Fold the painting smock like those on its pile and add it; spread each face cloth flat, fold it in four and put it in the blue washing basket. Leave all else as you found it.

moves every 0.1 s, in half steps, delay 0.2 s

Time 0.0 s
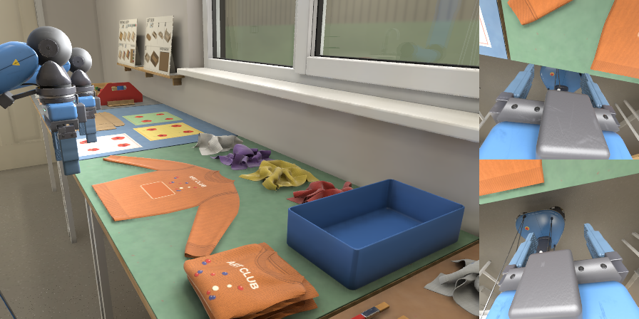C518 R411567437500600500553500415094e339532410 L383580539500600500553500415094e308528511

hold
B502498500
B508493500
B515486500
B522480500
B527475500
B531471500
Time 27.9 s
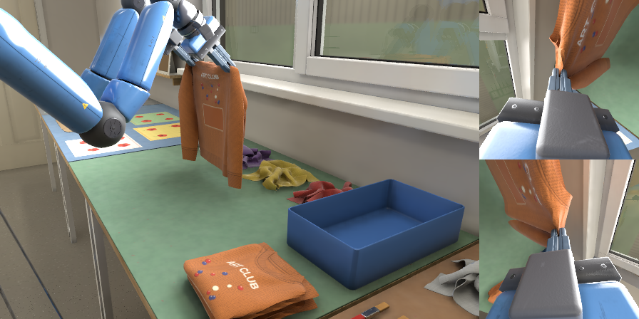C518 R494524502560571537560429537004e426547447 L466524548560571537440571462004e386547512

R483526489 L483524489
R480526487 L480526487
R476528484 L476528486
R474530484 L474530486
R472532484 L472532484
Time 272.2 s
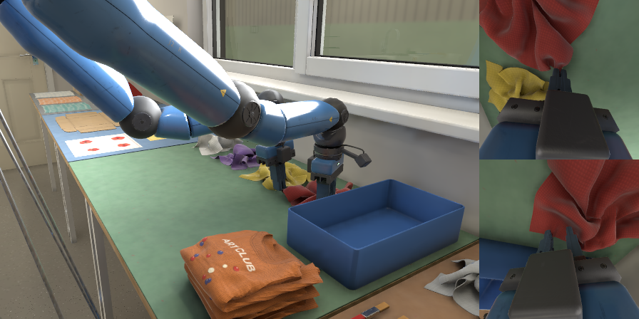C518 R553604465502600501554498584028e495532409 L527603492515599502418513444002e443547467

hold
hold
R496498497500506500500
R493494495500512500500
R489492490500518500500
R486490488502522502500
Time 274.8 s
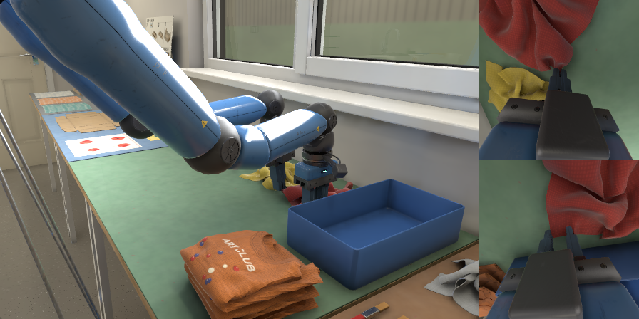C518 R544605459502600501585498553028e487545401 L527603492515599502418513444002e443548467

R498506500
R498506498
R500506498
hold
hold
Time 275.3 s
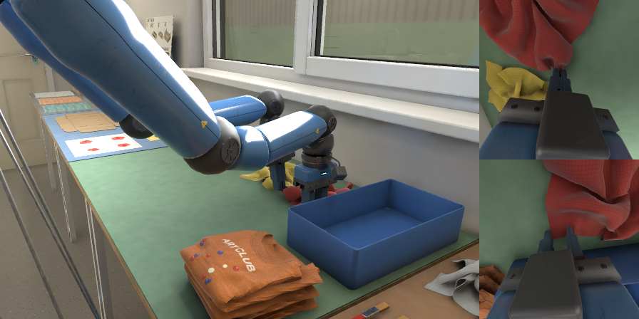C518 R544607458502600501585498553028e487545401 L527603492515599502418513444002e443548467

hold
R498500500
hold
R500502500
R500502500
R500502500500500500491
hold
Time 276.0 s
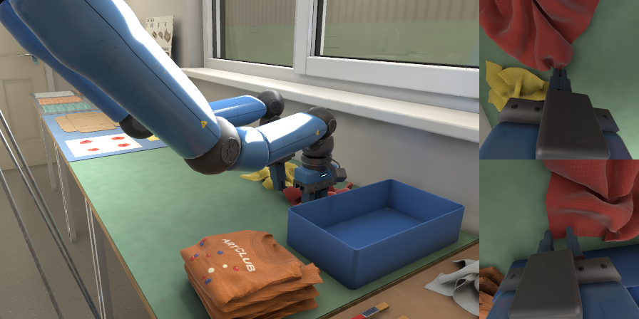C518 R544608458502600501585498553029e487545401 L527603492515599502418513444002e443548467

R500504500
hold
hold
hold
R500506500500500500496
hold
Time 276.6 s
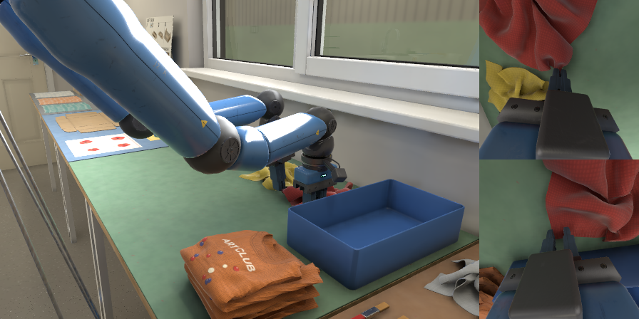C518 R544608458502600501585498553020e487545401 L527603492515599502418513444002e443547467

R500504500
hold
R500504500500502500494
hold
R500506500500500500500
hold
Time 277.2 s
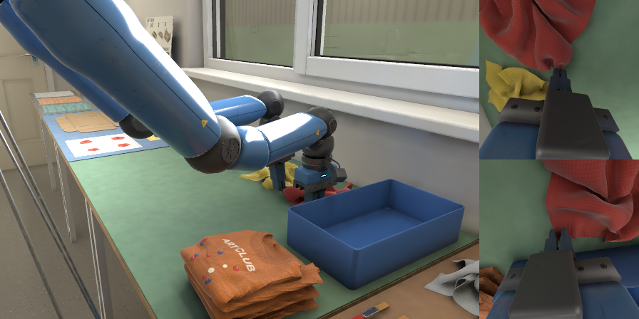C518 R544608458502600501585498553010e487544401 L527603492515599502418513444002e443548467

R500504498500500500497
hold
hold
hold
R498506500500500500495
hold
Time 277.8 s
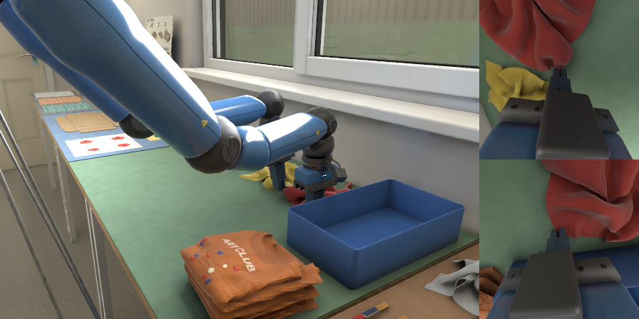C518 R544608458502600501585498553005e487544401 L527603492515599502418513444002e443548467

hold
R500504500
hold
hold
R498504498
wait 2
R500500500
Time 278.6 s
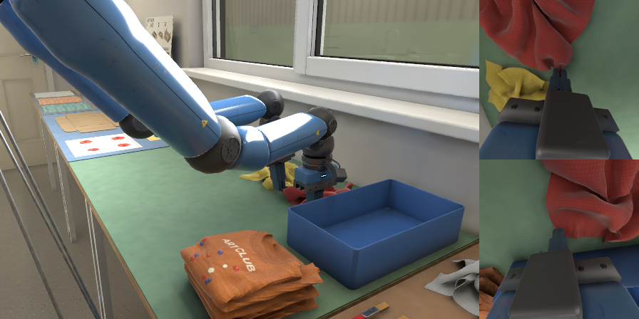C518 R544608458502600501585498553000e487545401 L527603492515599502418513444002e443548467

R498496500
R498488500500500498500 L500496500502500500500
R500482500503500496500 L498490502502500498500
R498474500503500494500 L496484501503500496500
R498468500503500492500 L493476503505502497500
R498464502505500491500 L493470505507502495500
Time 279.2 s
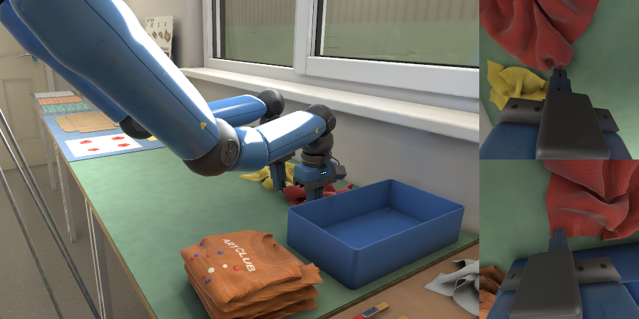C518 R544606459503600502585496553000e486546401 L527602492515599503418514445002e442548466

R498460502508500489500 L495466507507502493500
R498456502508500487500 L493462507509500493500
R497452504508500485500 L493456507509500493500
R497452504508500485500 L491456507509502493500
R498452502508500485500 L489456508509502491500
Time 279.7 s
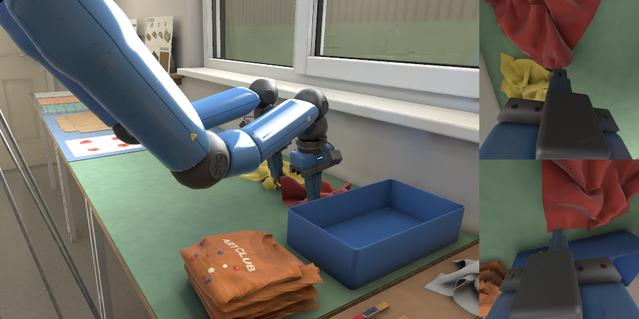C518 R544597459511599507584486552000e482550397 L526595494520598508418521447002e439551465

R497454504508500485500 L489456508509502491500
R497454504508500487500 L491456509509500491500
R497456504508500487500 L491458509507500491500
R497458504508500487500 L491458509505502491500
R495458503508500489500 L489460508505500491500
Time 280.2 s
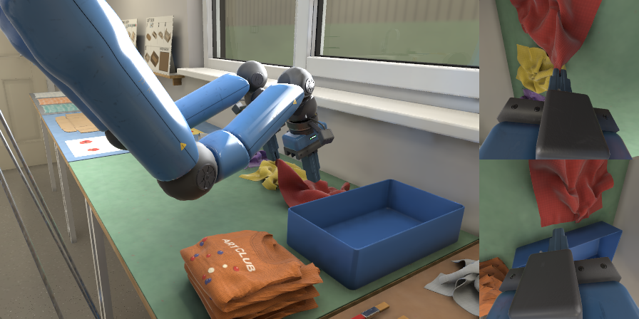C518 R543582460527595516581469550000e477554395 L523581496528594517420533450002e435554464

R493458503505500491500 L489462508507500491500
R493458505506500489500 L487460508507500491500
R491456505508500489500 L484456510505500491500
R487454504508500489500 L482454509506500489500
R487452504506500489500 L480454509508500489500
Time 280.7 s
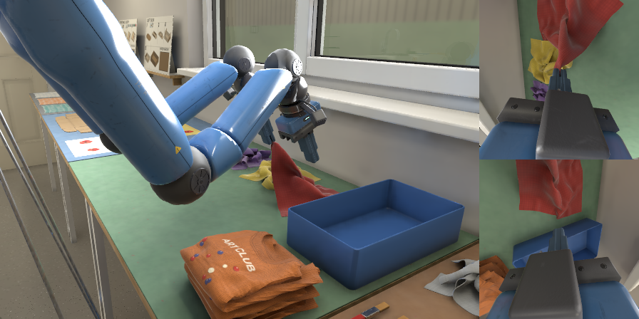C518 R542570461537590522577457547000e474555394 L520570498536590523423543453002e432556464

R485452506506500489500 L480454511508500489500
R485454506508500487500 L480452511508500489500
R485454504508500487500 L480452509508500487500
R483454504508500489500 L478454509506500487500
R483456505505500491500 L478456509506500489500
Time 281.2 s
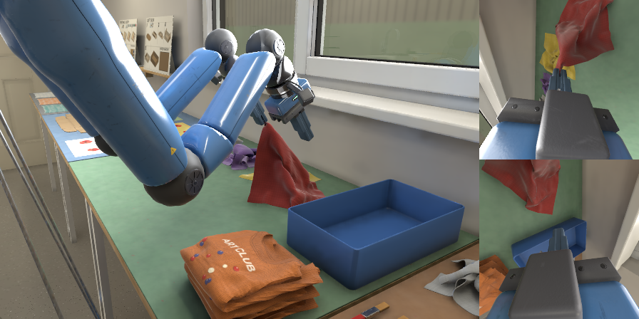C518 R538557462547584529571445544000e472556395 L514557501546584529428554456002e429557464

R483458504505500491500 L480456509507500491500
R485460504505500491500 L482460509507500491500
R485464504505500491500 L482462509505500491500
R487466504505500491500 L485466508505500491500
R488470502505500493500 L487470506505500493500
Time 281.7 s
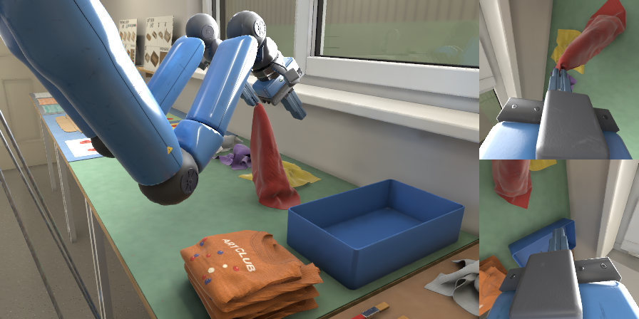C518 R534545463555577534565436540000e469556396 L509545504554577534434564460002e426558464

R490476502503500494500 L487474504503500492500
R491482503503500496500 L489478504503500494500
R494486501 L493486503503500496500
R498490500500500498500 L496492501
R500496500500500498500
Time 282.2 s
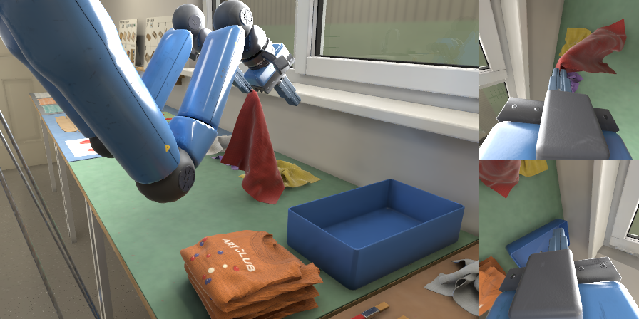C518 R530538464559572537561430538000e468556398 L505537506560571537439570463002e426559465

L500498500
hold
hold
hold
hold
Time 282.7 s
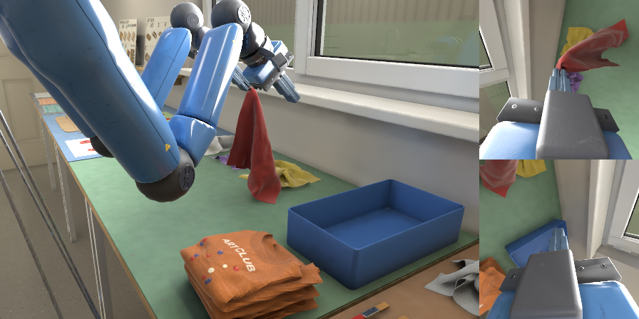C518 R530537464560571537560429537000e468556398 L505536506560571537440571463002e426559466

hold
hold
hold
hold
hold
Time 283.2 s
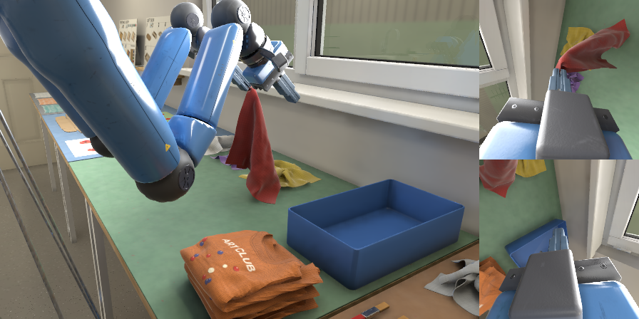C518 R530537464560571537560430537000e468556398 L505536506560571537440571463002e426559466

hold
hold
hold
hold
hold
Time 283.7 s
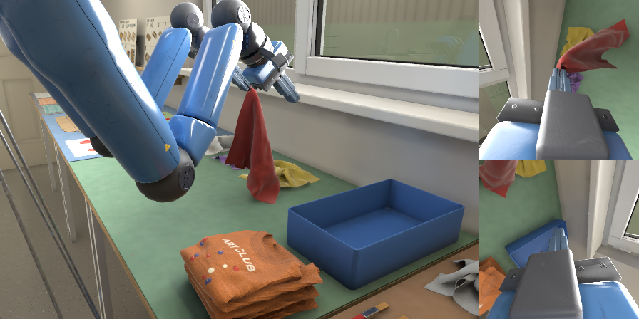C518 R530537464560571537560430537000e468556398 L505536506560571537440571463002e426559466

hold
hold
hold
hold
hold
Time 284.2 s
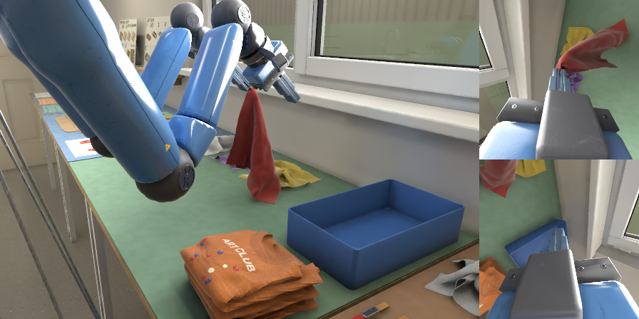C518 R530537464560571537560430537000e468556398 L505536506560571537440571463002e426559466

hold
hold
hold
hold
hold
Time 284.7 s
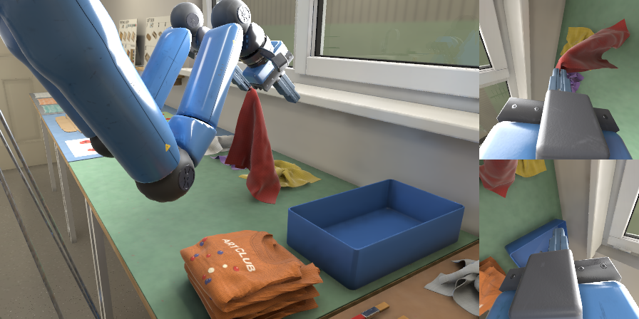C518 R530537464560571537560430537000e468556398 L505536506560571537440571463002e426559466

hold
R496502499502502502510
R492506499504502503508
R488510498507504505500
R484516498509508509510
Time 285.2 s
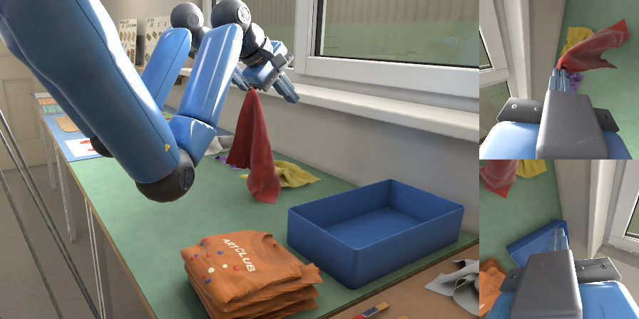C518 R530537464560571537561430536000e468556398 L505536506560571537440571463002e426559466

R480522497510512514500
R476526498514514514507
R472530498516514517500
R470532497517516519504
R468534499519518521500
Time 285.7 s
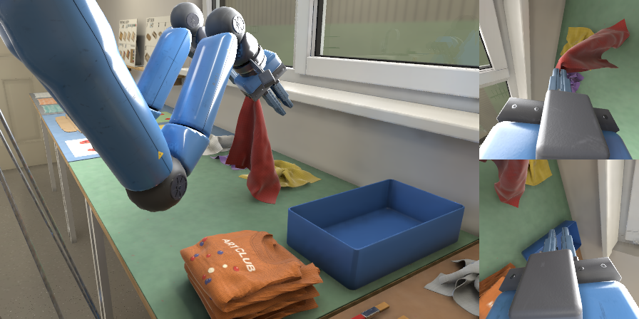C518 R524543464556573539572434523013e465558395 L505536506560571537440570463002e426559466

R465536501519518521503
R465538501519518521500
R467540501519520523503
R467538503519520523500
R467538503519520523504
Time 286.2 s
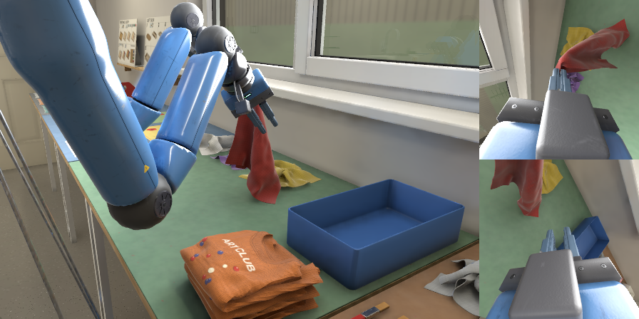C518 R515553464548576543585448498023e460562388 L505536506560571537440571463002e426559466

R471536506519520523500
R472532508519520523503
R476530511517520521500
R480526511513518518500
R481524515513518520500
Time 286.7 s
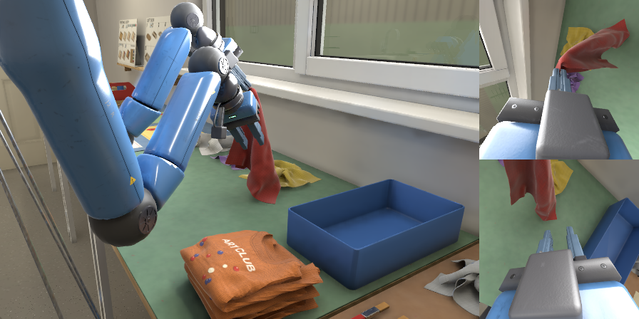C518 R507563465540578549592470473030e455565380 L505536506560571537440571463002e426559466

R483522518513518520500
R481520519511520522500
R478518523512522524503
R480520525512522526500
R480520527512524526504
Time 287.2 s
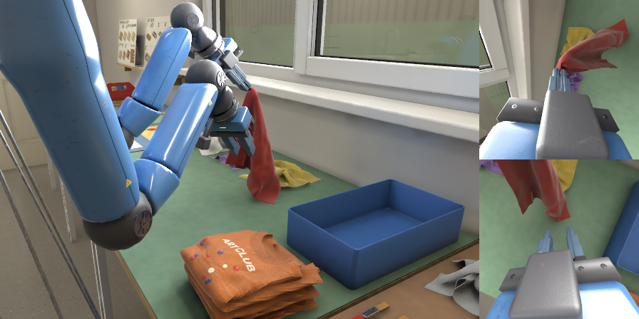C518 R502570470533579551588493453030e453566379 L505536506560571537440571463002e426559466

R477518529512524526500
R477516529512522524500
R477516529512522524500
R477518529511522524500
R479516529509520522503
